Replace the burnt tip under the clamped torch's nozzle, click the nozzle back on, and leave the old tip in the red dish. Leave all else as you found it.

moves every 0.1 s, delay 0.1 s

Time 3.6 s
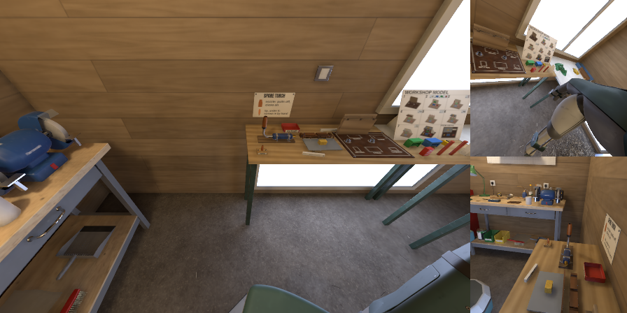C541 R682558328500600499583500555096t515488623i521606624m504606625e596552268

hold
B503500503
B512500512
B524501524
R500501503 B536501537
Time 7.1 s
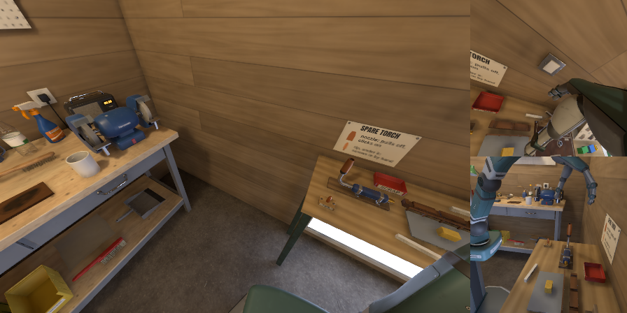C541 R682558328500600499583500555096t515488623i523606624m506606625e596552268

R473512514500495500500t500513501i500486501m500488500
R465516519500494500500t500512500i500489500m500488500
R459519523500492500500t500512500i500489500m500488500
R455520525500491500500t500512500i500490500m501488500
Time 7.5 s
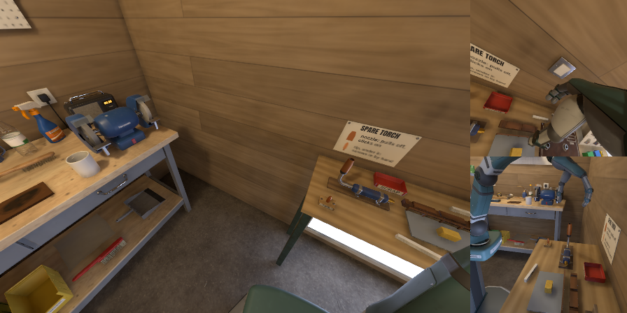C541 R672562333500600500580500560074t515502624i524589626m506593625e585545264

R453521526500491500500t500505500i500496500m501495500
R453522526500491501500t500504500i500498500m500495500
R454523527500490501500t500499500m500499500
R454523527500490500500t500510499i500494499m500494499
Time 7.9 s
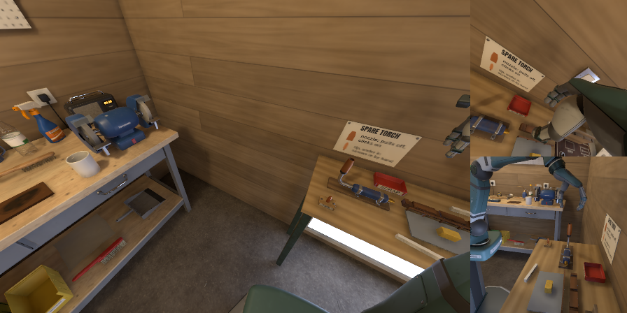C541 R653571343500600500571500570055t515511624i524580626m507582625e573540260

R454524526501490500500t500502500i500499500m500498500
R454524526501490500500t500512499i499494499m500493499
R454525526500490501500t500498500i500502500m500501500
R455526526500490501500i500502500
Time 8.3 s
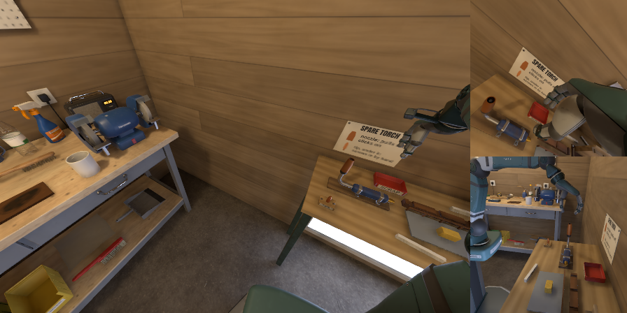C541 R635581353501600500560499580046t515517624i524577625m507578625e566538258

R457528524500491501500
R462527521500492500500
R471523516500494500500
R480517511500496500500
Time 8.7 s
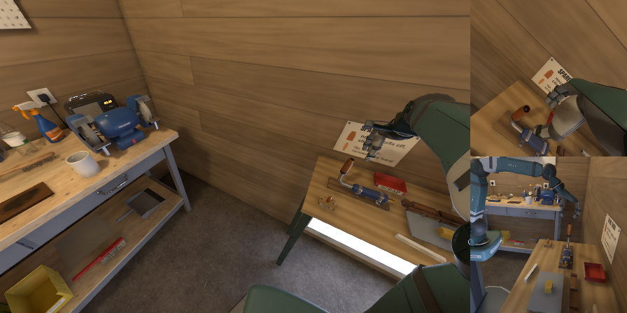C541 R618593362500600500549500587049t515515624i524579625m507579625e563537258

R487511507500497500500
R492506505
hold
hold
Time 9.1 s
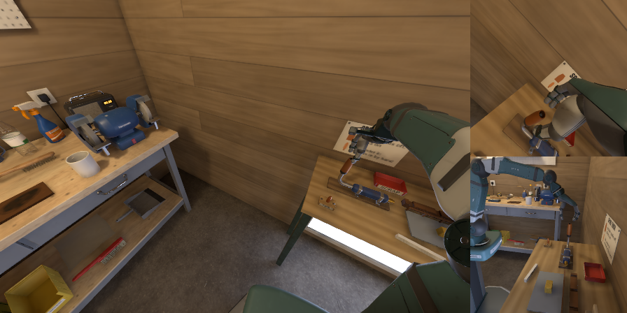C541 R612598365500600500545500590049t515515624i524579625m507579625e562537259

hold
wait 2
R503505501500501500500t500505500i500495500m500496500
R506510503
R508516503500501500500i500495500m500496500
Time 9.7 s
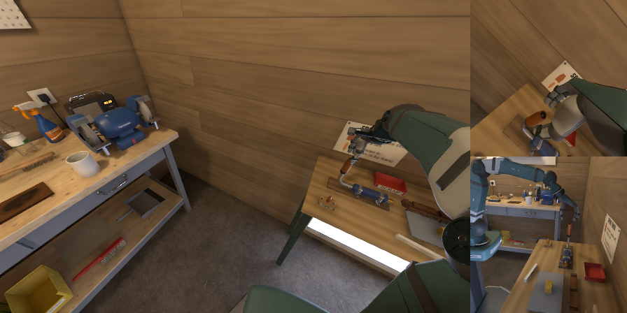C541 R612598365500600500545500589048t515515624i524578625m507579625e563538259

R508518503500501500500t500504500i500495500m500496500
R505519502t500503500i500495500m500496500
R503519502t500503500i500495500m500496500
R501516500t500503500i500495500m500496500
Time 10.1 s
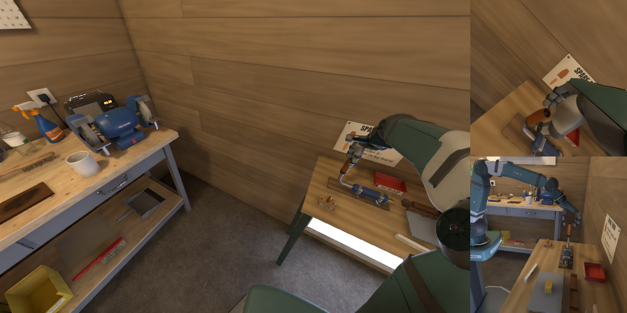C541 R615607367500600500546500589035t515521624i524571625m507573625e564538262

R501512499t500503500i500495500m500496500
R500509500t500504500i500495500m500496500
R500508500i500495500m500496500
Rt500504500i500501500m500496500
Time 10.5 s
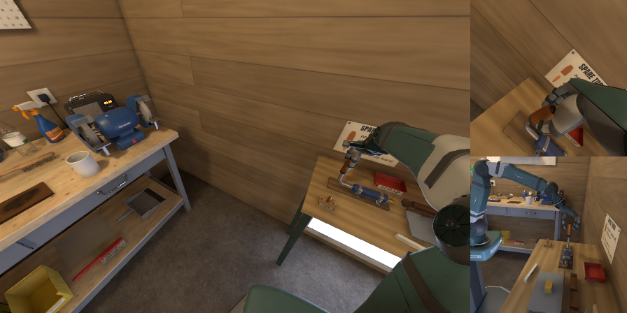C541 R615612367500600500546500589027t516525624i524566626m507568625e565539263

Rt500504500i500501499m500496500
Rt500504500i500501499m500496500
Rt499504500m500501500
R500500500t500506499i499497500m500497499
Rt502520494i498490498m499490496
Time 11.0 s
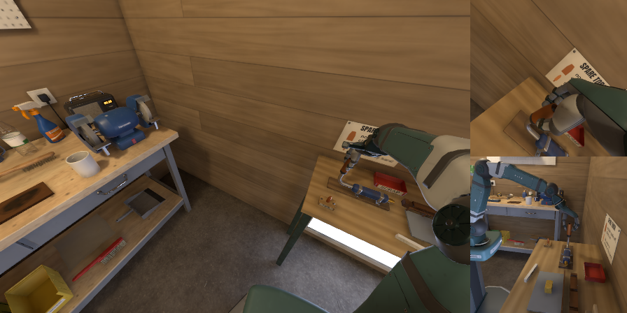C541 R615612367500600500546500589023t515528625i524566625m507566625e565539263

Rt504532486i498483495m499483493
Rt504535484i498482494m499482492
Rt505536483i498481493m499482491
Rm499482492
R500497500
R500495501
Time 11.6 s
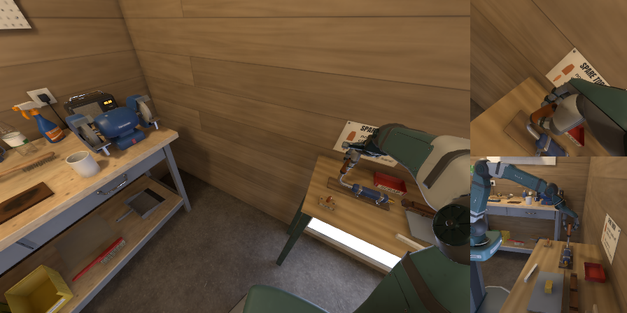C541 R615612367500600500546500589017t515531624i525564625m505563625e565539263

R500491501
R500487500
R500483500
R500479500
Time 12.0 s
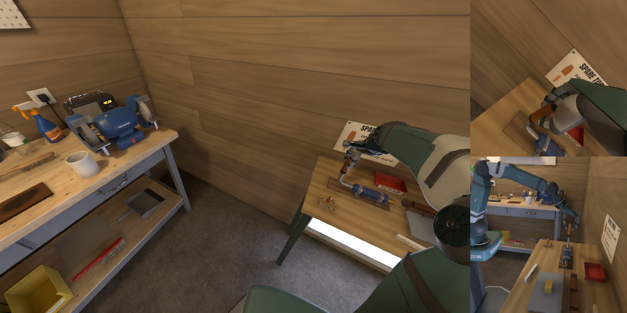C541 R615610366500600499546501589016t514532624i526564625m505563625e565539263

R500479500
R500479500t506530486m500484492
R500476499t505523491i495483494m501490495
R499476499t506524491i494482494
